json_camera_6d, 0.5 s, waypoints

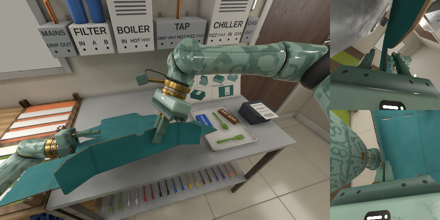R -23 73 351, -36 91 21, -45 -37 82, 3. L -244 112 483, 97 -14 19, -8 -96 -28, 55. Base. Head -14 42. Camera 1313, 0 -74 -67
{"right": {"position": [-0.023, 0.073, 0.351], "rotation": [-0.819, -0.197, -0.538, -0.448, -0.366, 0.816], "gripper": 0.003}, "left": {"position": [-0.244, 0.112, 0.483], "rotation": [-0.223, -0.259, 0.940, -0.082, -0.956, -0.282], "gripper": 0.055}, "base": [0.000, 0.000, 0.000], "head": [-0.243, 0.735]}

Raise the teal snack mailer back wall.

{"right": {"position": [-0.023, 0.073, 0.352], "rotation": [-0.818, -0.199, -0.539, -0.449, -0.366, 0.815], "gripper": 0.000}, "left": {"position": [-0.245, 0.112, 0.483], "rotation": [-0.223, -0.259, 0.940, -0.082, -0.956, -0.282], "gripper": 0.000}, "base": [0.000, 0.000, 0.000], "head": [-0.242, 0.734]}
